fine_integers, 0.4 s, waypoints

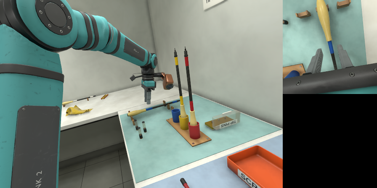R 574 534 818, -21 3 -98, 15 99 0, 36. Base. Camera 293 -201 1092, 31 91 -28, 91 -37 -20
57420,53444,81764,-2204,-29241,-245,3629,0,0,0

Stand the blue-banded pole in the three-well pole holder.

57410,53453,76391,-2205,-29240,-232,3629,5,13,-1
